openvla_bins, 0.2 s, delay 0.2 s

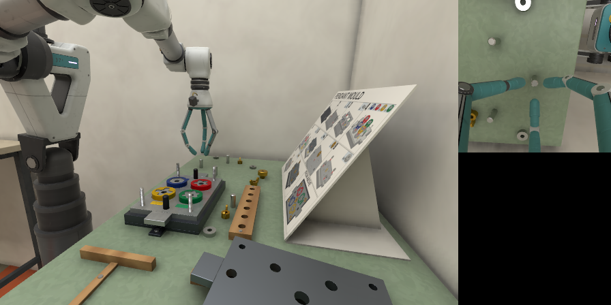R -96 -4 771, -2 97 25, -79 -16 59, 30, tips 0 -22 199, 18 11 199, -18 11 199. Base. Camera 1066, 2 -97 -24

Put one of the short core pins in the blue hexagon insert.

128 130 128 128 128 128 44 128 128 128 128 128 128 128 128 128 128 128 128
